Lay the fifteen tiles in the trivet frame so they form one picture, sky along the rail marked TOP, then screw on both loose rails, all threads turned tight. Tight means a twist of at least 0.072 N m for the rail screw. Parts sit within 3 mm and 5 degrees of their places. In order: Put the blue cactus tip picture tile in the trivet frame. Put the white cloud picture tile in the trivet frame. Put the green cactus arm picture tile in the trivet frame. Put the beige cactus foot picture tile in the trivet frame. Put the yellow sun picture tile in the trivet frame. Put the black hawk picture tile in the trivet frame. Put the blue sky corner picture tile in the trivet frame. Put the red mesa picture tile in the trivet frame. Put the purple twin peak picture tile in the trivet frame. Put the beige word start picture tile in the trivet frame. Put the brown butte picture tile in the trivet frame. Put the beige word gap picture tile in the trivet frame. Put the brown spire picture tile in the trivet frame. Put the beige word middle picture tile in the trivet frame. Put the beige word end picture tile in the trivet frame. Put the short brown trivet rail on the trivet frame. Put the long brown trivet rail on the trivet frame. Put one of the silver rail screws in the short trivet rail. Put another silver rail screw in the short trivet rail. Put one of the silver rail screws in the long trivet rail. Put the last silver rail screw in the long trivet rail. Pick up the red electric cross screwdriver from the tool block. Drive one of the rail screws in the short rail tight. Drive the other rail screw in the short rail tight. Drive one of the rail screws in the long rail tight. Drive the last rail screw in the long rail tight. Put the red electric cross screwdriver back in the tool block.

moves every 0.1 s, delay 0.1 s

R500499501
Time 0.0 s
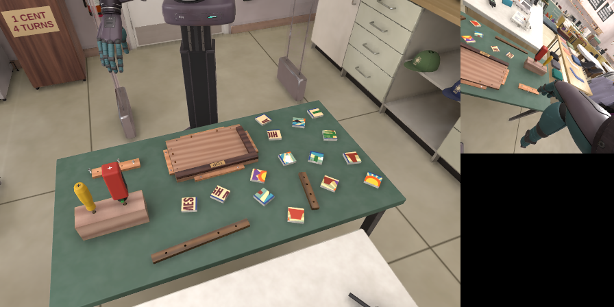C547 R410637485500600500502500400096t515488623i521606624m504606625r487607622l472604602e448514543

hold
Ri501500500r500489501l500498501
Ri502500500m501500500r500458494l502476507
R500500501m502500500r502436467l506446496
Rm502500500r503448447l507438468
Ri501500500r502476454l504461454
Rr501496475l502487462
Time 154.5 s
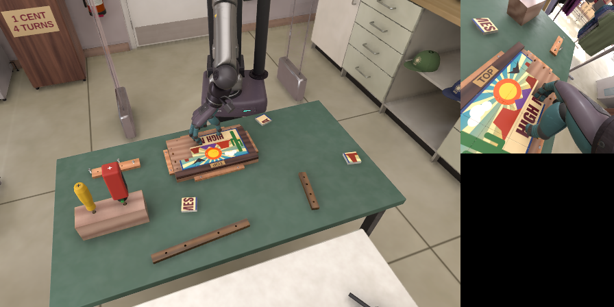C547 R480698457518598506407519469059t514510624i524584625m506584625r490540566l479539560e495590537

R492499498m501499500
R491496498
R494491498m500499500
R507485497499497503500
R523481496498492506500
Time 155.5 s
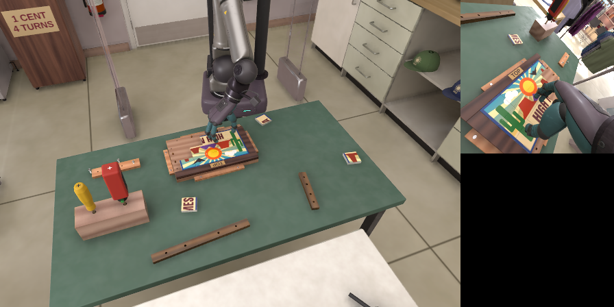C547 R500692452508599506416510446058t515510624i523583625m506583625r490540566l479539560e495590538

R587500489498474501500
R587500489498473501500
R587500489498473501500
R587500489498473501500
R587500489498473501500e524506468
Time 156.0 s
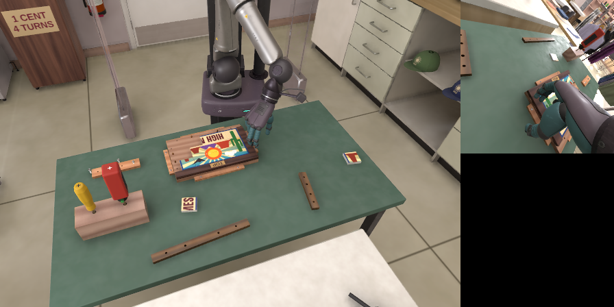C547 R533693447504600506440507420058t515510624i523583625m506583625r490540566l479539560e499591526

R587499489498473500500
R587499490498474500500
R586499489497474500500
R586500490497474500500
R586500489497473500500
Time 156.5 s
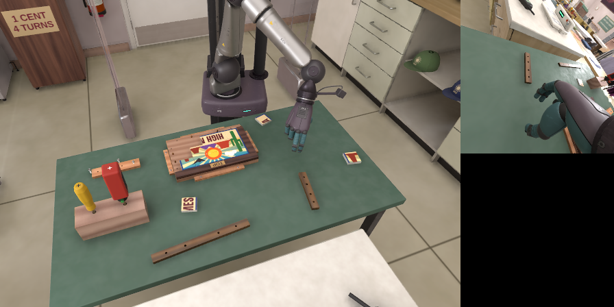C547 R566692443501600504470504405058t515510624i523583625m506583625r490540566l479539560e510595514

R586500490497473500500
R585499489497473499500
R581500490497474499500
R570504491498478499500
R555509493498483499500
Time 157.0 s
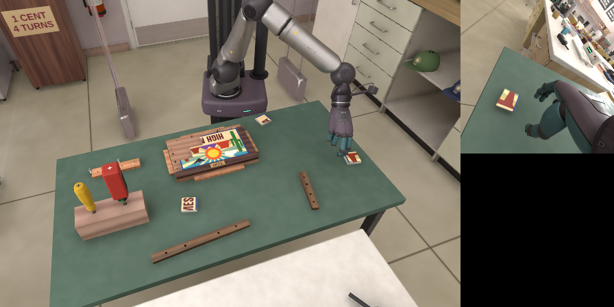C547 R598693438499600501505501400058t515510624i523583625m506583625r490540566l479539560e523602502

R535511496499489499500
R518510498
hold
hold
hold
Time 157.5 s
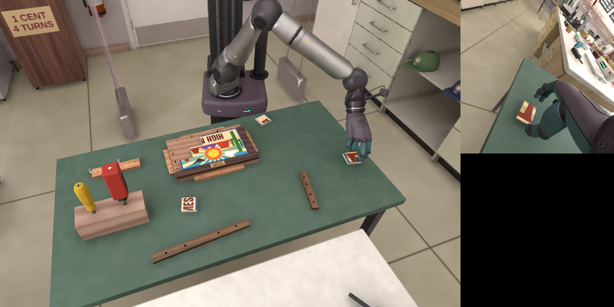C547 R607696437500600500514500401058t515510624i523583625m506583625r490540566l479539560e528606499

hold
hold
hold
hold
R498499501
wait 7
R499508501
R499517501
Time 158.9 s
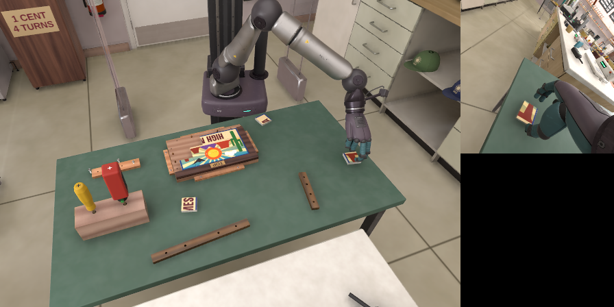C547 R607697437500600500514500401058t515510624i523583625m506583625r490540566l479539560e528606499

R499523501
R499522501
R499515501e505505494
hold
hold
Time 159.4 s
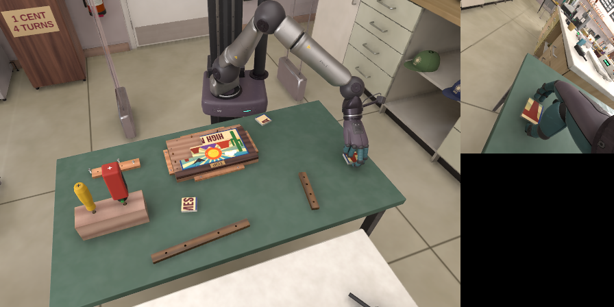C547 R607704437500600500514500401058t515510624i523583625m506583625r490540566l479539560e530608497

hold
hold
Rt500506500i500494500m500495500
Rt500510500i500490500
Rt500505500i500495500
Rt500504500i500495500m500495500
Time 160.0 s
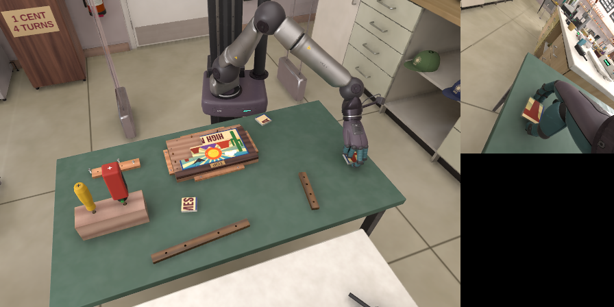C547 R607704437500600500514500401047t515516624i524577625m506579625r490540566l479539560e530608497

Rt500499500i500501500m500495500
Ri500499500m500499500
Rt500505500i500497500m500499500r500500499l500500499
Rt501512498i500495499m500498499r500500497l500500497
R499498501t501516498i499493499m500495499
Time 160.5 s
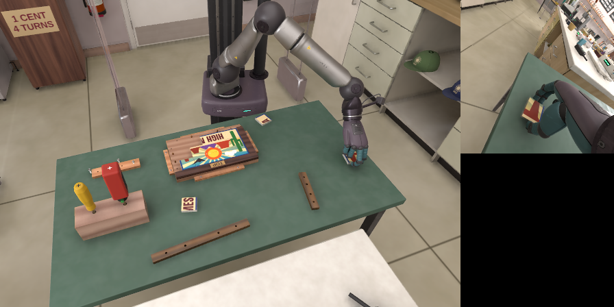C547 R607704437500600500514500401046t515516625i524576625m506577625r490540565l479539559e530608497

R498488501r500500497
R495476501t501514498i499491499m500493499r500500497l501501497
R480465501500499500500
R461463502r500500497
R440471503500498500500m500493498r500500497l500500498
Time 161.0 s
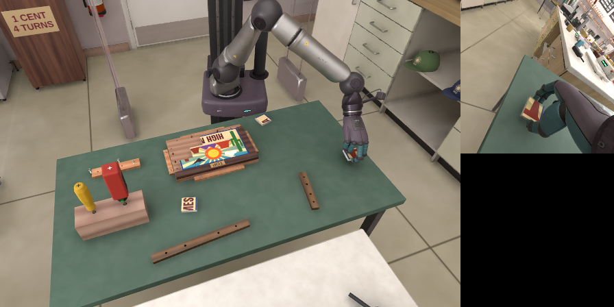C547 R603697437500600500515500401043t515518624i524576625m506576625r490540560l479540555e525604500

R425483503500497500500
R416493504500497500500r500501497l500500498
R412497504500497500500
R411499504500497500500
R410499504500497500500r499501499l500501499
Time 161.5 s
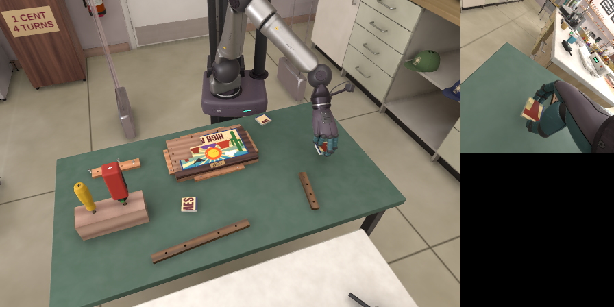C547 R573692438500600500519500402043t515518624i524576625m506576625r491541557l479540552e506594513

R410499504500497500500
R410499505500497500500
R412499505r500502499l500501499
R413499504500497501500
R417499503
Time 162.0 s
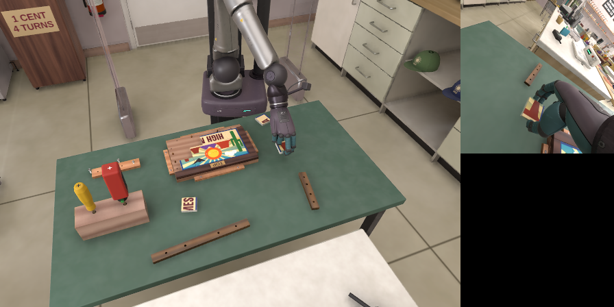C547 R539693440501600501522500402043t515518624i524576625m506576625r490543556l478542551e496590530

R420499503499497501500
R422499503499497500500
R422499503499497500500
R419499503500497500500
R416499503500497500500
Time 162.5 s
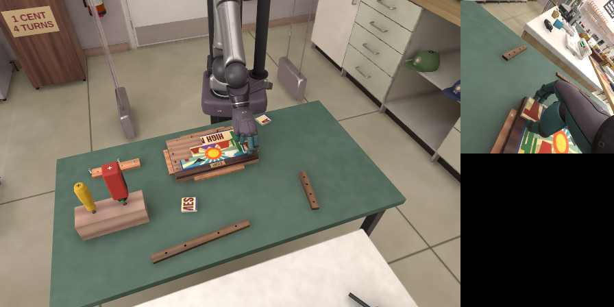C547 R509693441500600501525500403043t515518624i524576625m506576625r490543556l478542551e495590538

R414499503500496500500
R412499503499496500500
R412499503499496501500
R412499503499497501500
R418501504499497501500
